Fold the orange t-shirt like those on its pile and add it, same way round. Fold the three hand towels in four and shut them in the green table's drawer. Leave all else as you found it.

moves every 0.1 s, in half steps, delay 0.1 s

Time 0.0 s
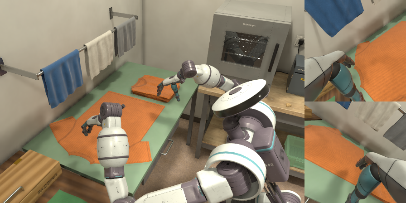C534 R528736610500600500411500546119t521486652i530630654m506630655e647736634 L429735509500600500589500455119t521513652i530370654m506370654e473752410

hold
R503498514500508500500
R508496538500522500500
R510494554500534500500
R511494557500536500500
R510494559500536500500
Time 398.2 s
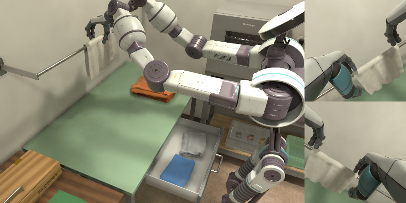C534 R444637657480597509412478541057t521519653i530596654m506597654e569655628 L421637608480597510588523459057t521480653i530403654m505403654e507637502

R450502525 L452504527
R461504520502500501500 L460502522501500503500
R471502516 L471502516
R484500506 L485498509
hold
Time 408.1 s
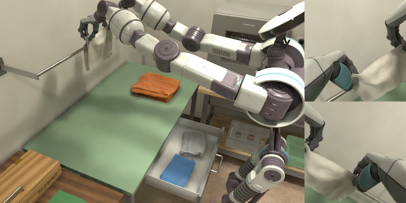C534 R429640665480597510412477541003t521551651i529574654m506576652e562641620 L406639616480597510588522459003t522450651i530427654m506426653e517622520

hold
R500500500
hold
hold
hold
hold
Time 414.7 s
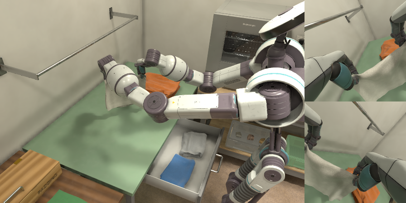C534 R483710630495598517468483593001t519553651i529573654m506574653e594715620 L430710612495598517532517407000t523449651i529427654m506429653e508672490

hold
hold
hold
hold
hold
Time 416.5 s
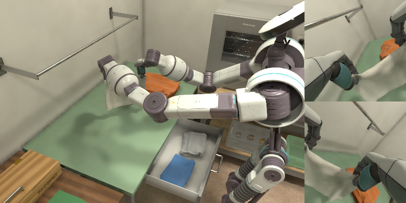C534 R483710630495598517468483593001t519553651i529573654m506574653e594715620 L430710612495598516532517407000t523449651i529427654m506429653e508672490

R505520489 L503518488
R507526483 L504526484
R508528482 L504528480e498514475
R509530480 L507530479
R509530478 L506530476
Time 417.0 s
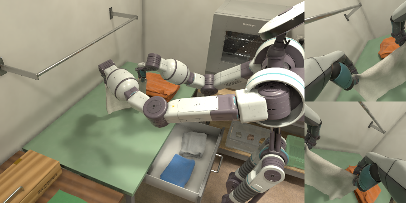C534 R484716627495598517468483593001t519553651i529573654m506574653e596718618 L431716609494598516532517407000t523449651i529427654m506429653e508676486

R512534472 L509534473
R511532470 L511534470
R512532466 L511530463
R514530462e514518488 L513530460
R514528456502500501500e512518488 L515528454
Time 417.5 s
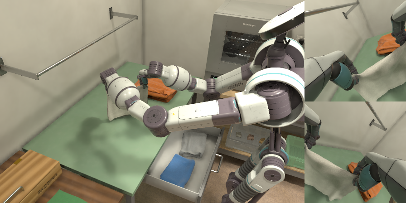C534 R488725619495598517468483593001t519553651i529573654m506574653e599724615 L433725600494598516532517407000t523449651i529427654m506429653e508682476

R517526451e510520482 L518528453503502499500
R518530447e510524476 L517528449
R517526444e508522475 L517528444
R519528445e509522473 L518528442500500500500
R519532445e511522474 L520534443
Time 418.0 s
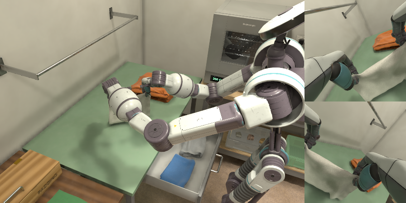C534 R492732605494598518468481593001t519553651i529573654m506574653e602729610 L438732587494598518532519407000t523449651i529427654m506429653e510689461

R519536445e513522475 L518536447
R518536447 L517536449
R517538449 L517538449501500498500
R517540451 L517540449
R517540451502500501500 L517540451502500501500
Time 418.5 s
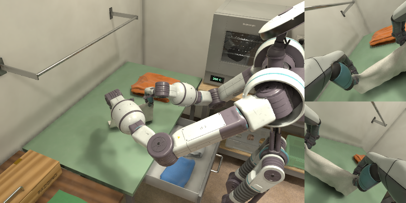C534 R497742591494598518468481593001t519553651i529573654m506574653e605735603 L443742573494598518532519407000t523449651i529427654m506429653e513694445

R517540451 L517540451e517512449
R516540452 L518542453e516510452
R517540455 L515540454
R516542457 L514542456
R514538458 L514540458
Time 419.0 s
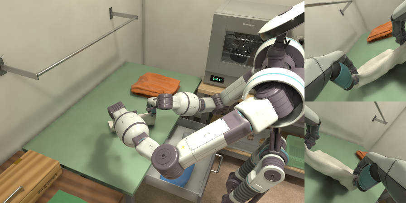C534 R502753579494598519468480593001t519553651i529573654m506574653e609741595 L447753560493598519532520407000t523449651i529427654m506429653e518698432

R513538460 L513536460
R514538462e512512481 L514538462501500498500
R513538464502500501500e512510483 L510536465
R511532468e510510482 L511534468
R511532470e510512481 L511532470
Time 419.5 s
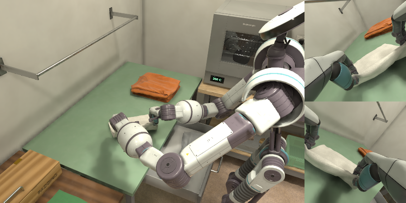C534 R505763569493598520468479592001t519553651i529573654m506574653e613745589 L451762550494598519532520407000t523449651i529427654m506429653e523701423

R509530473e508510482 L510532472
R508528475e507508483 L508528475502500501500
R508526477 L508526477
R507524479 L509524480
R505520483 L504518484
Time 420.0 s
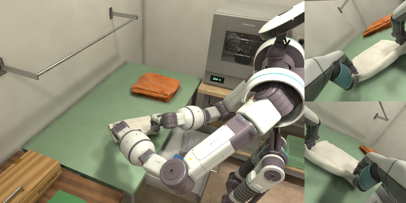C534 R507770562493598520468479592001t519553651i529573654m506574653e615747585 L453770543493598520532521408000t523449651i529427654m506429653e527704417

R504512491 L502512490
hold
hold
hold
R501500498498502499500t505520492 L501500498496500498500t502480492i501517494
R502500496494502498500t504506497i500495498m500503500 L502500496494500498500t500493497i501506497m500496500
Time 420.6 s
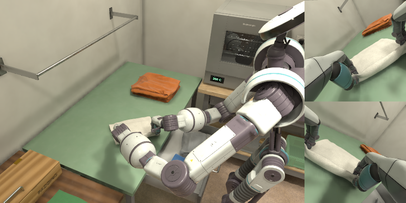C534 R508772560493598519468479592001t519553651i529573654m506574653e616748583 L453772542493598520532521408000t523449651i529427654m506429653e528704416

R501500494493500497500t502480502i501515501m500518502 L502500496492500499500t499519502i501486501m500482502
R502502494493500497500t502462503i500526501m500526502 L503502493492500499500t498537503i500476501m500476502
R504502491492500499500t501459502i500530500m500523501 L504502491493502497500t498540502i500471500m500474501
R505502489492500499500t500475500i500518500m500513500 L503502488493500497500t499524500m500483500
R504502486493500497500t500491500i500506500 L504502486493500497500i500492499
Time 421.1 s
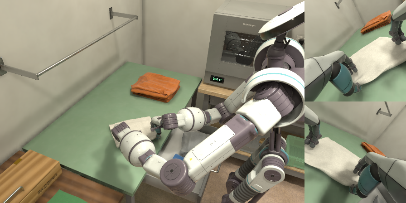C534 R508773559495599514468485594046t522528654i530592655m506595655e617749581 L454773540495599514532515407043t522473654i530409655m506409655e527703416

R504502484493500497500t500499500m500502500 L506500485493500497500t500501500
R505500483493500497500 L508500482493500497500
R509500480493500497500 L506500481493500497500
R507498479493500497500 L507498479493500497500
R507498479492500499500 L507498479493500497500
